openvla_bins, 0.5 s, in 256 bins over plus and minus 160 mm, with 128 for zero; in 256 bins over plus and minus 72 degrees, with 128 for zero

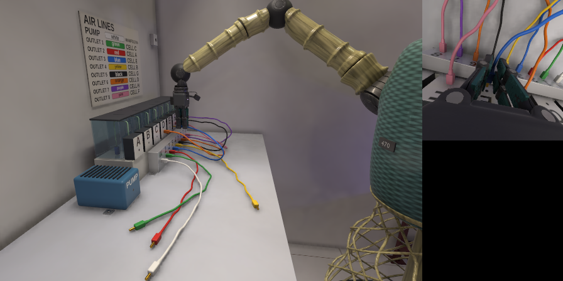R -134 -75 1110, 0 96 29, -15 29 -95, 13. Base. Camera 379, 1 -96 -29

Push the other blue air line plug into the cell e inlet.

127 129 128 128 128 128 16 128 128 128
